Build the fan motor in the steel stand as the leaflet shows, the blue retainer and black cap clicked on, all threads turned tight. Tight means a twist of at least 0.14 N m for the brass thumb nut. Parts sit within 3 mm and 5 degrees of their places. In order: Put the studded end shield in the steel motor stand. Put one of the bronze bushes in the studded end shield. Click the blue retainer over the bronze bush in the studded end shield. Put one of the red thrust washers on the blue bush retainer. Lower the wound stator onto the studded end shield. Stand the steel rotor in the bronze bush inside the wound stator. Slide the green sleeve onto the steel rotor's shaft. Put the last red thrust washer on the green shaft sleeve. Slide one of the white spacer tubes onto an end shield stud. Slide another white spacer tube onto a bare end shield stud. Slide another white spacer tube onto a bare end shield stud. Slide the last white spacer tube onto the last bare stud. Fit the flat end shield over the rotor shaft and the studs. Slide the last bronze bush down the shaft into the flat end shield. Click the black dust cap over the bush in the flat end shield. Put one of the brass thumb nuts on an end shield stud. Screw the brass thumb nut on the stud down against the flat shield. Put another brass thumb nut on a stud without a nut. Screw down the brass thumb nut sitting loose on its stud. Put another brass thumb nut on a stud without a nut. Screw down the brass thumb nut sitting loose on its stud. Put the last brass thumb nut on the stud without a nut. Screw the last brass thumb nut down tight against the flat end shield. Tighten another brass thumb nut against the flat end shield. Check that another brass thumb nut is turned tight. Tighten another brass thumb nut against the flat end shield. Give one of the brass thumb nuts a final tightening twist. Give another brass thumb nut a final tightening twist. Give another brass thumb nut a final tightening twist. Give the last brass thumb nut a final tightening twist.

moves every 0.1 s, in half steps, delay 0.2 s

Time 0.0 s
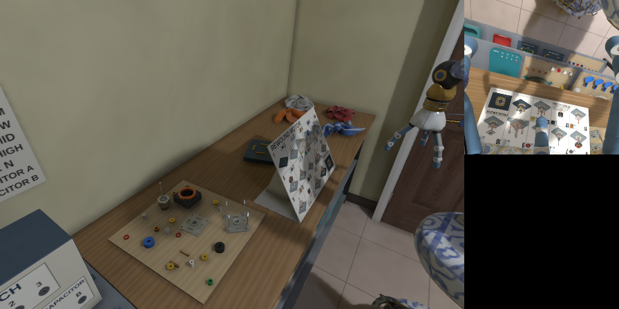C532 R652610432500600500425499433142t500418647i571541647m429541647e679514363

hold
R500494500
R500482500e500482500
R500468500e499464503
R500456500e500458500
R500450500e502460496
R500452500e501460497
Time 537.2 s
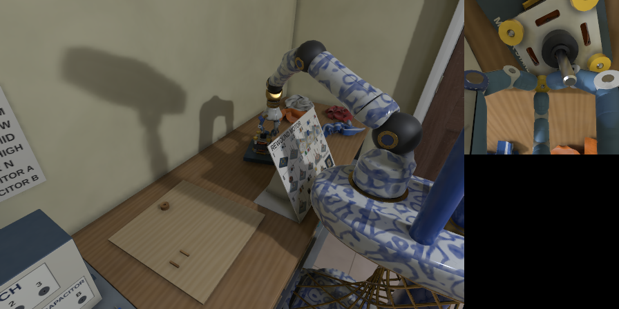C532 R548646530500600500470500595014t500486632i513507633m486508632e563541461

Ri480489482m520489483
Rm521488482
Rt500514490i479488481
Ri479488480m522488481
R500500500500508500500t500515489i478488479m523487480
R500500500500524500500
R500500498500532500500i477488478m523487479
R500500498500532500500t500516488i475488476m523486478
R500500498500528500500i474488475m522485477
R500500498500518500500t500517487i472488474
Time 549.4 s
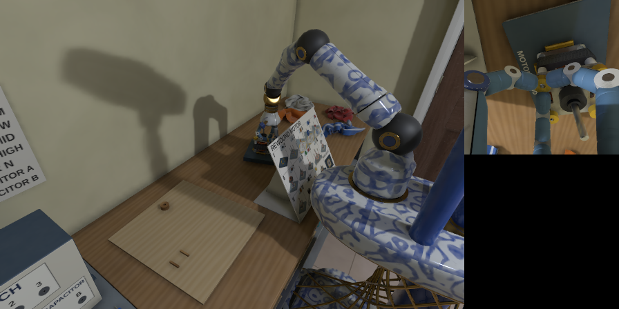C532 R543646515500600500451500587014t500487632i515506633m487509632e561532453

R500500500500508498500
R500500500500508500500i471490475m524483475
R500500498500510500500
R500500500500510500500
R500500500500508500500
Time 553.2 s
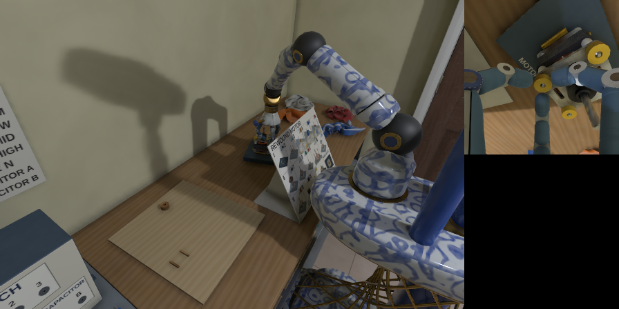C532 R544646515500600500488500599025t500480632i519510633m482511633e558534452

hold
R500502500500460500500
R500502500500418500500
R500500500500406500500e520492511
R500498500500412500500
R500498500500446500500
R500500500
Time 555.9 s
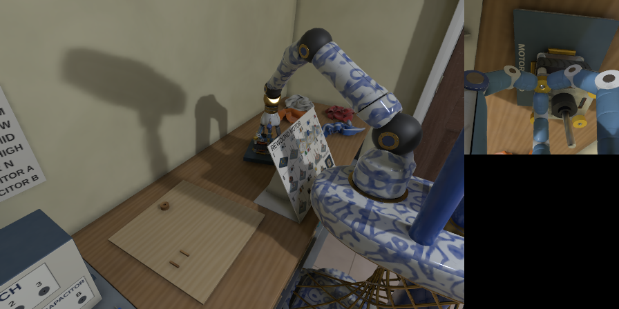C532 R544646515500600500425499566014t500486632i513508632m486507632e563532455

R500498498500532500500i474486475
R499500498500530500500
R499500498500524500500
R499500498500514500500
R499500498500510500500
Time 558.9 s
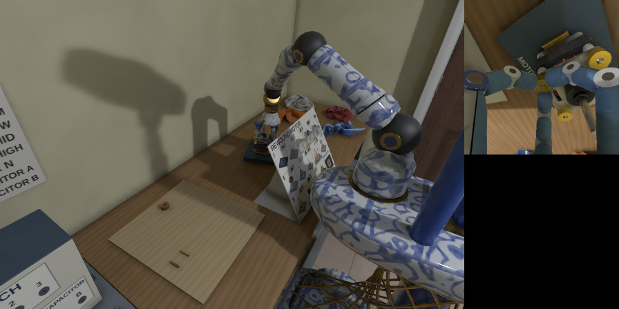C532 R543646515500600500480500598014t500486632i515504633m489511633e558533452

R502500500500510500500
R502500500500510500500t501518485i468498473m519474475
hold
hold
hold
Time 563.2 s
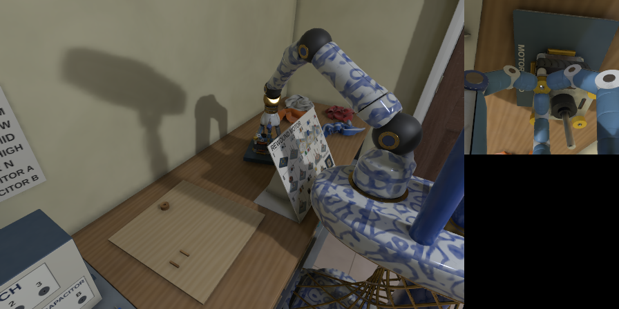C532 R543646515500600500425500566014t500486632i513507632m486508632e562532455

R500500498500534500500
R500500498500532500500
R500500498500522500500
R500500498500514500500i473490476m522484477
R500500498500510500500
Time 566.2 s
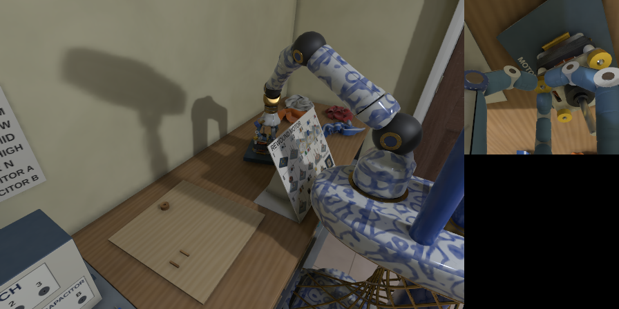C532 R543646515500600500479500598014t500486632i515504632m487509632e558534452

R502502500500510500500
R502502500500508500500
R502500500500506500500
Rt501516487i468502475m519476475
hold
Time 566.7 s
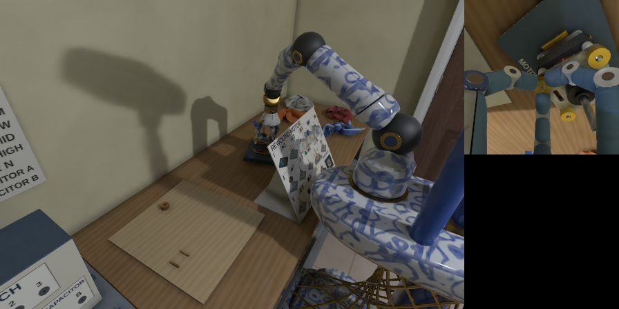C532 R543646515500600500486500599014t500487631i515503632m487509632e557534452

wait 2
Rt501509494i480499488m511485489
Rt500501500i499500500m501500500
Rt500499500i501500500m499500500
R502502500t500498500i501501500m498501500
Rt500497500i502502500m498501500
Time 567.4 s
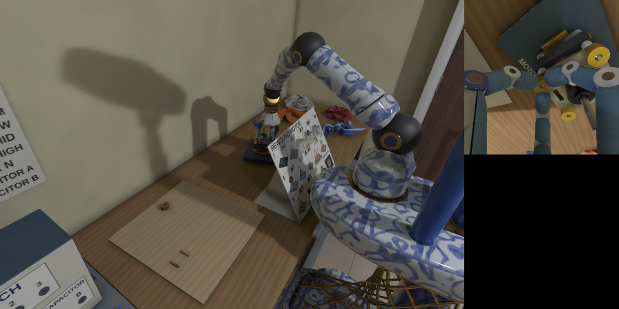C532 R543646515500600500487500599014t500486632i515503632m487510632e557534452

Rt500497500i502502500m497501500
Rt500495500i503505500m496501500
Ri501505500
Rt500497501
hold
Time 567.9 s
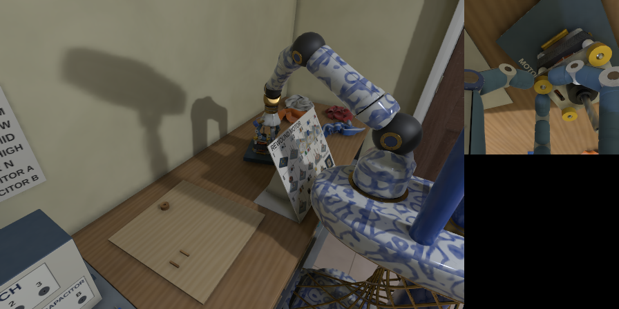C532 R544646515500600500488500599023t500481632i519507632m483511632e557534452

Ri500501500
hold
Rm500499500
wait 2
R498482500500506500500
R496466501500514500500
R491468502500524500500
R486476505500532500500
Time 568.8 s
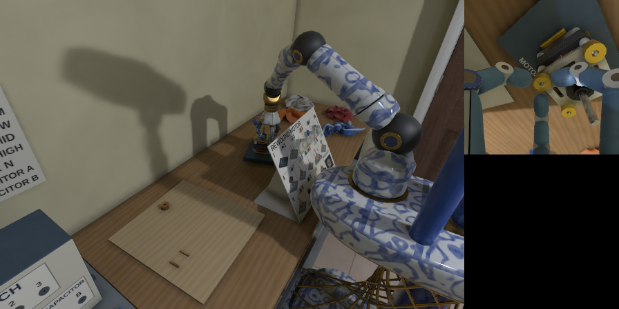C532 R543643515500600500491500600026t500479633i519510633m482510632e557533451

R482484506500534500500
R478490507500536500500
R475496508500536500500
R473498508500536500500
R473498508500536500500
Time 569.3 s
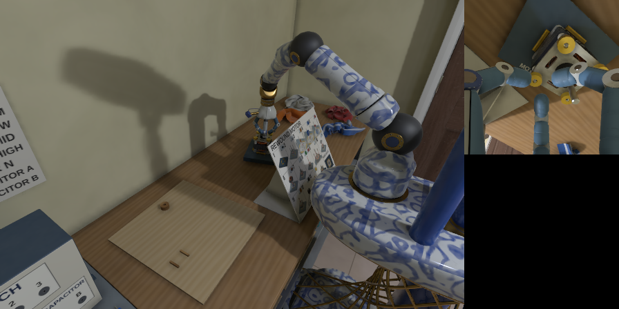C532 R538638517500600500523500597026t500479633i519510633m482510632e555533449

R473500508500536500500
R475500508502536500500
R477504509502534500500
R480512506500526500500
R487518503500518500500
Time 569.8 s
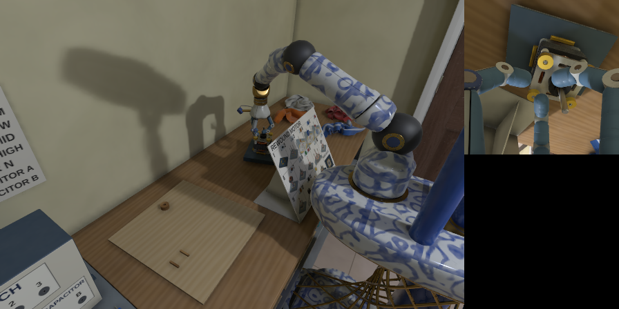C532 R531638519500600500555500584026t500479633i519510633m482510632e551539449

R496512501
R500504500
hold
R500500500500502500500
hold
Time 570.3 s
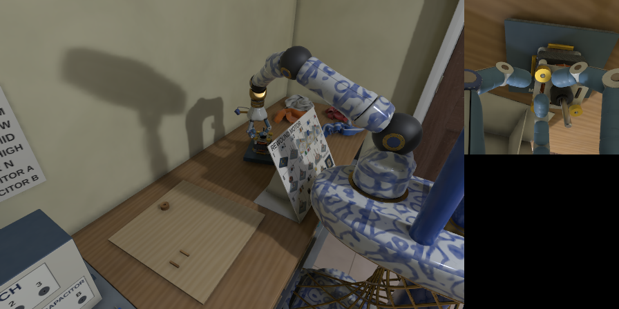C532 R529641520500600500564500577026t500479633i519510633m482510632e549543449

hold
R500506500
R500512502
R498516501500502500500
R498516500
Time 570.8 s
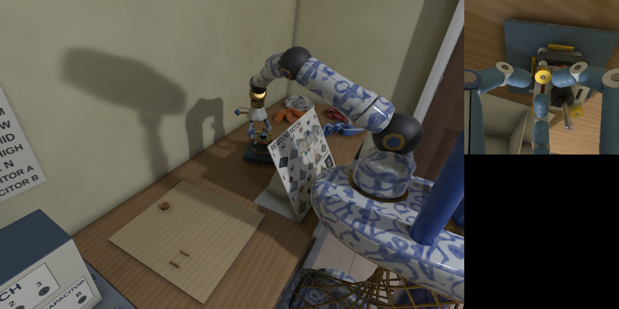C532 R529642520500600500565500576026t500479633i519510633m482510632e548543449

R498512500
R500508500e494508499
R500504500
hold
hold
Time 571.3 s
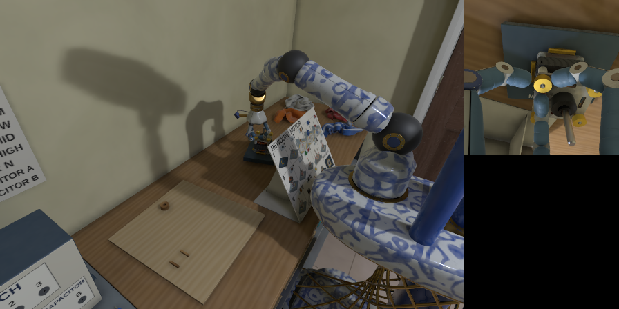C532 R528646520500600500565500576026t500479633i519510633m482510632e548546450

Rt500503500i497499500m502499500
Rt500505500i495498500m504498500
Rt500505500
Rt500504500i496498500m504498500
Rt500504500i496497500m504498500
Rt500504500i500500499m500500501
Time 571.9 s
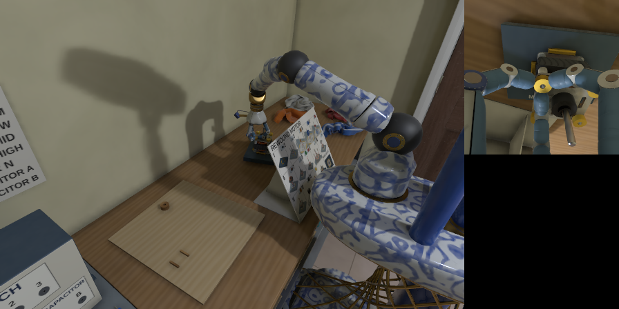C532 R528646520500600500565500576017t500484633i515509633m485509632e547546450

Rt500502498i494497496m505497497
Rt500510492i484491487m515491488
Rt500516486i476486478m523487478
Rt500518485i475486476m525486475
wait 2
R500500500500516500500
R500500500500532500500
R500500500502534500500
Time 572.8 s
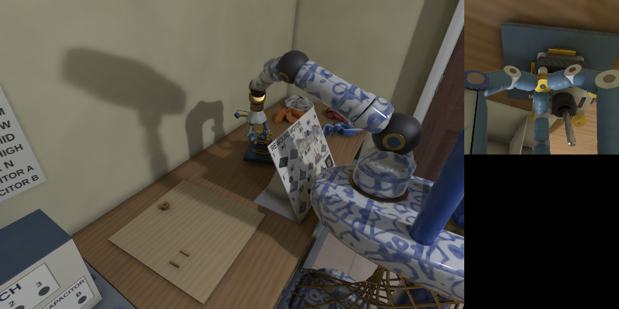C532 R528646520500600500565500576013t500487632i513508632m486508632e547546450

R500500500500532500500
R500500502500522500500
R500500502500514500500
R500500500500510500500i472489475m522484475
R500500500500510500500
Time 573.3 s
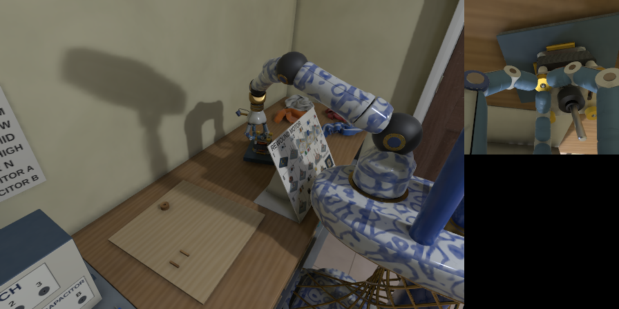C532 R528646520500600500583500556014t500486632i516506632m489509632e546547449

R500500500500510500500
R500502500498508500500
R500502502498508500500i471491476m522483475
R500500500500510500500
R500502500500510500500
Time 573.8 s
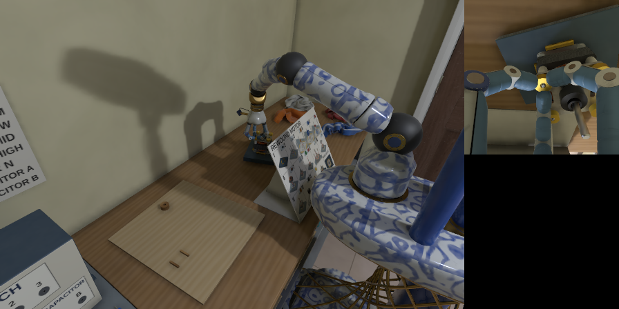C532 R528646520500600500587500549014t500487632i516505632m489510632e546547449

R500502500500510500500
R500502500500510500500i470492475m521481474
R500502500498510500500
R500502500498510500500
R500502500500510500500i469494475
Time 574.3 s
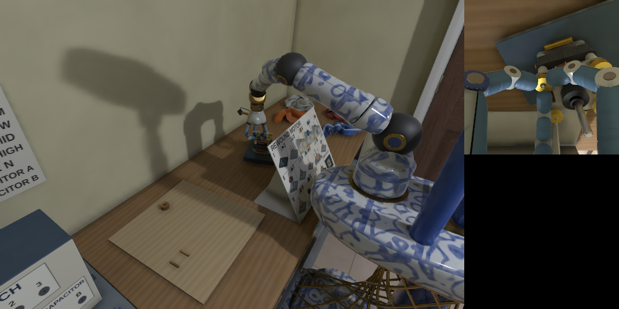C532 R528646520500600501591500542014t500487632i516505632m489510632e545547448

R500502500500510500500
R500502500498510500500
R500502500498510501500i468495475m520479474
R500502500500510502500
R500502500500510500500
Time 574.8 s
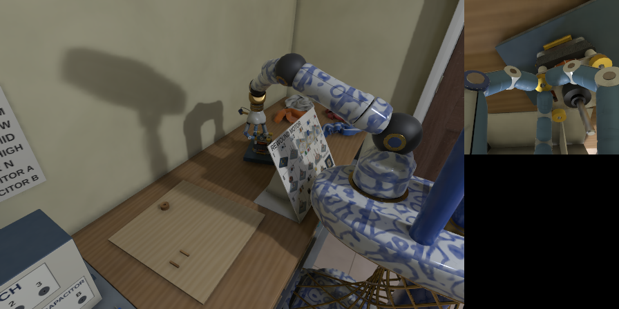C532 R528646520500600500594500534014t500487632i517504632m489511633e545548448

R500502500500510500500t501517486i468497475m520478474
R500502500500510500500
R500502500500510500500t501517486i467498475m520477473
R500502500500510500500
R500502500500510500500
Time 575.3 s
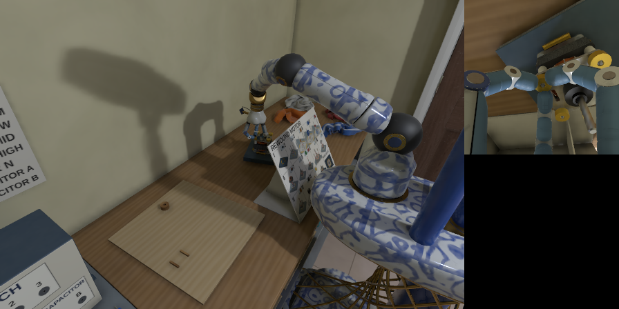C532 R528646520500600500596500527014t500487632i517503632m489511633e545548448

R500502500498510500500
R500502500498510500500t501517486i466499474m519476472
R500502500500510500500
R500502500500512500500
R500502498500512500500t501517486i466500474m519475471
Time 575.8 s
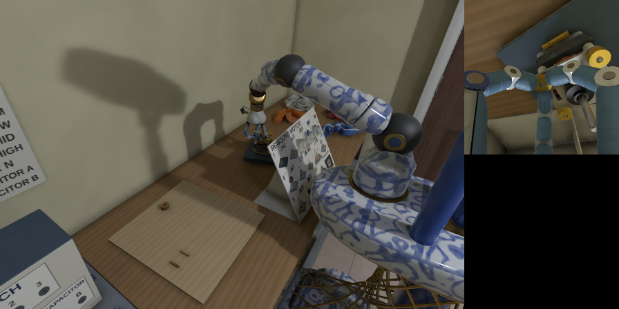C532 R528646520500600500598500520014t500487632i516504632m489511633e545548448

R500502498500510500500
Rt501517487i466501474
Rt501517487m519474471
Rt501516487i466502474
Rt501516487
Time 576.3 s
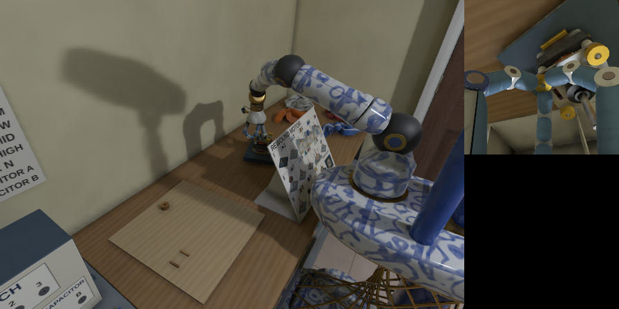C532 R528646520500600500599500514014t500487632i516503632m489511633e544548448

Rt501516487
Rt501517486m519473470
Rt501517487
Rt501517487m518473471
Rt501513490i471500480m517478477
Rt500505497i490498495m507493494
Rt500499500i501500500m500501500
Rt500498500i501501500m499501500
Rt500497500i502502500m498501500
R500500500500502500500t500497500i502502500m497501500
Rt500495500i504504500m495502500
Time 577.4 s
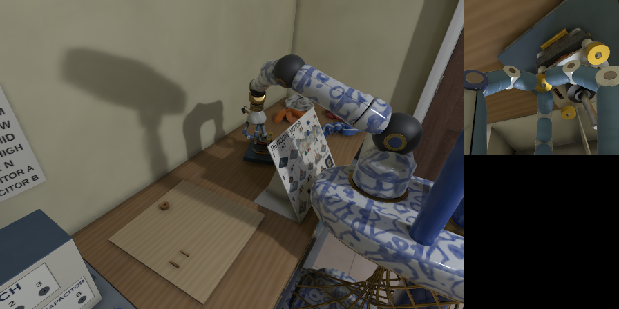C532 R528646520500600500599500513015t500486632i517503632m489511632e544549448

Ri502505500m495500500
R500500500t500497500i500504500m496499500
Ri499503500
Rt500499501m499499500
Ri499501500
